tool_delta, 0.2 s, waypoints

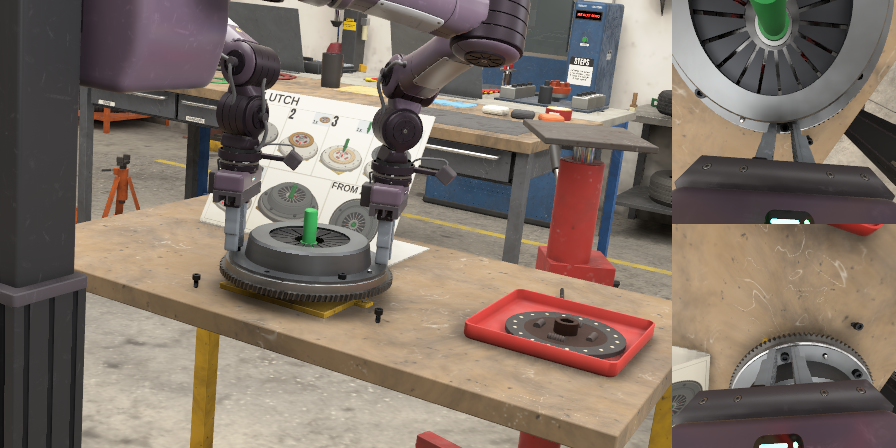R 115 425 1514, 0 100 0, -20 0 -98, 20. L -128 426 1521, 0 100 -1, -20 -1 -98, 20. Base. Camera 1296, 2 24 97, 100 -9 0

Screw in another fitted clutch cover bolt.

R499498500500501445500 L500502500501501445500 B500500500
